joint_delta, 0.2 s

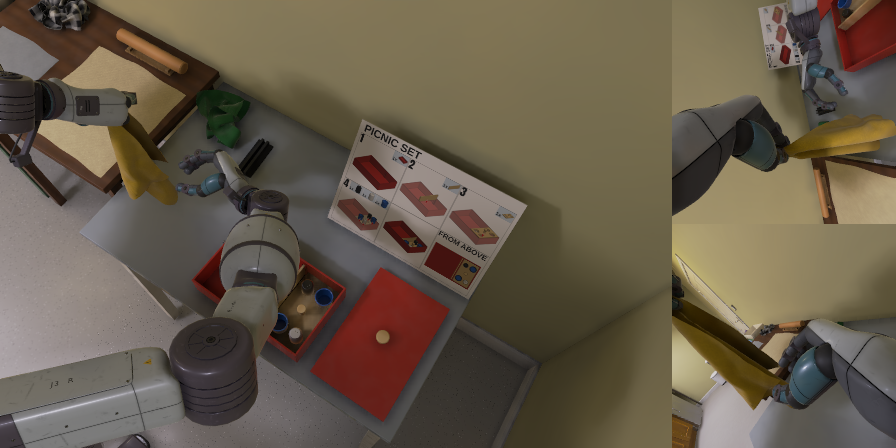R joints 90 45 -115 77 8 45 138, 695 -107 210, -46 81 -36, 87 49 -1, 35, tips 21 30 153, 30 85 155, 6 85 154. L joints 89 27 -73 116 37 -97 8, 667 -5 429, 46 55 -70, -63 76 18, 0, tips 16 -53 152, 30 -60 154, 6 -65 155. Torso joints 554. Base. Camera 327 -746 1287, 38 23 -90, 54 -84 1

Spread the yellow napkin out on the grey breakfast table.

R491431496394481622507501t500500500m500501500 L500500500501500500500500t509473489i498519491m501511495 B500500500
